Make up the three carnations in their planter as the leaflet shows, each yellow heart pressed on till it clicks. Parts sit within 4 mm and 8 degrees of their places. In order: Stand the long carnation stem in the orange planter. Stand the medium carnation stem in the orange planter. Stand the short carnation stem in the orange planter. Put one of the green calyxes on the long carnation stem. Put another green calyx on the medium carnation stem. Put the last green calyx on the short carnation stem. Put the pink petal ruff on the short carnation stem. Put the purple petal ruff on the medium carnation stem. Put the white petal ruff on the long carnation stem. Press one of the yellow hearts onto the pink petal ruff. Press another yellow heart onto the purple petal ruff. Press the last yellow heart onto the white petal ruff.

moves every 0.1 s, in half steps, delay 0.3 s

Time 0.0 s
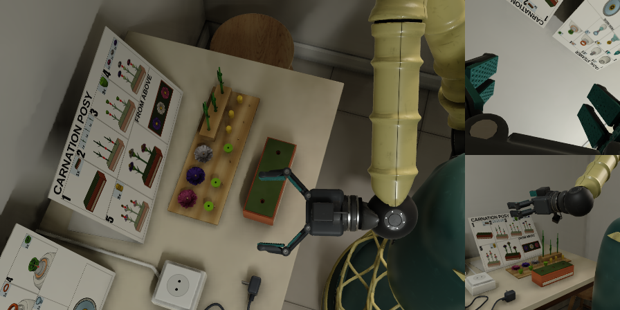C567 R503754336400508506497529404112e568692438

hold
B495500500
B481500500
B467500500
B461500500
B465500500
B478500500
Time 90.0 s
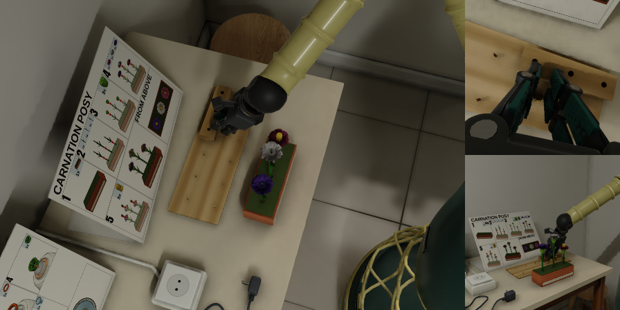C567 R482833419454588513526500596014e590719473

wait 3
R500502500
Re501506506
hold
hold
R501474497
R501444493
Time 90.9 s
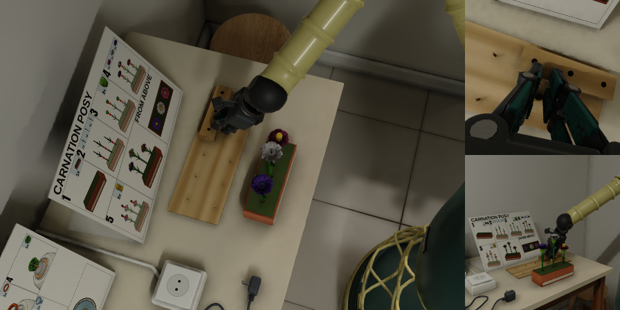C567 R482833419454588513526500596014e590720474

R504418473e527468486
R510412453500502500500e522462478
R513412437e516456465
R515416427499502498500e511454459
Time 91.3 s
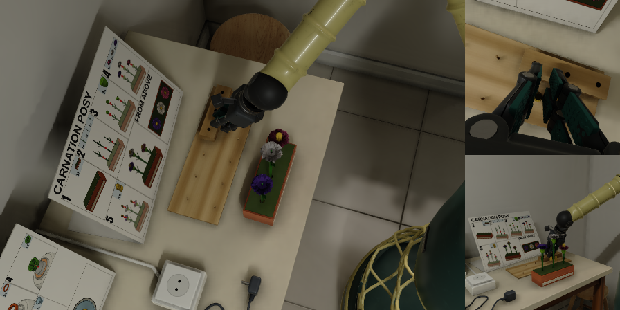C567 R482825418454588513526500596014e594716472

R517424422499504498500e506456454
R518428419e505458453
R522430415500502500500e506458450
R524434414500502500500e505458448
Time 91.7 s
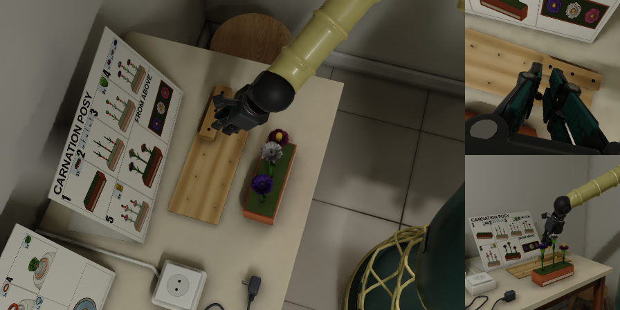C567 R485807404454588514528500596014e597706464

R526440413500502500500e504460446
R529446411e504464446
R536456412500502500500e505466448
R541470421
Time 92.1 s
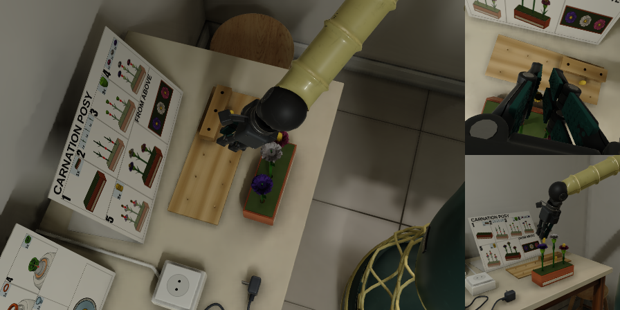C567 R490792386454588515530499595014e598697453

R539496449
R535516476
R519516493497500499500
R506506499
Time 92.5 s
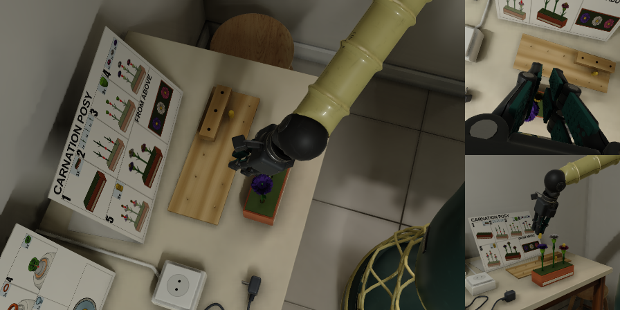C567 R498784369454588516531499595014e600690442

hold
hold
R503504501
R506510504
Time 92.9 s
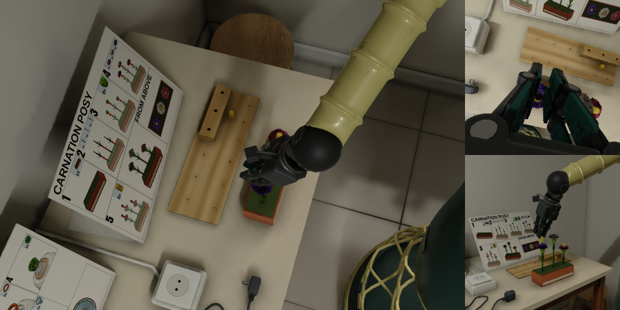C567 R501787367455588515531500595014e600690442

R504512503
R501512502
R500514500e489504501
R502516499e489504501
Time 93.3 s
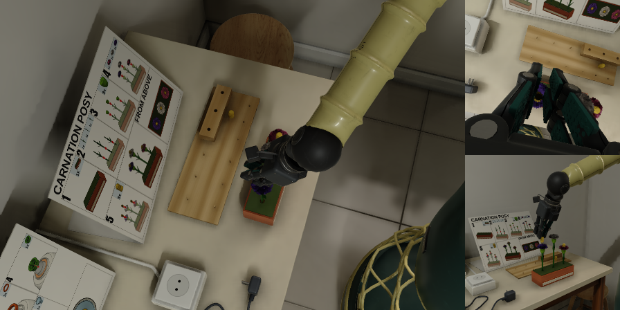C567 R502788367455588515531500595014e601690442

R500516500e492502497
R500514500e494502496
R502512499e494502496
R502512499e494502496
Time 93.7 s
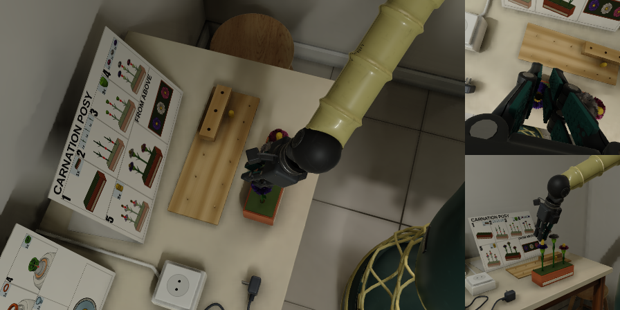C567 R502791368455588515531500595014e599690442

R500510500e495502498
R499508498e495502498
hold
R498508501
